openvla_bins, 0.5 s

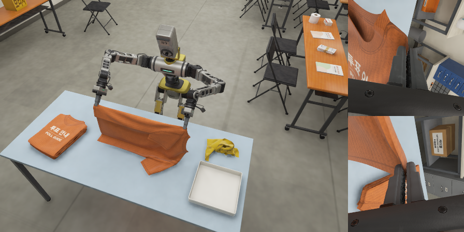R -527 -79 1613, -24 97 0, -21 -5 -98, 4. L 68 71 1474, -24 97 0, -22 -6 -97, 3. Base. Camera 1430, 1 -69 -72

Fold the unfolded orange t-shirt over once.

139 129 174 135 129 127 15 138 129 174 134 129 127 0 128 128 128
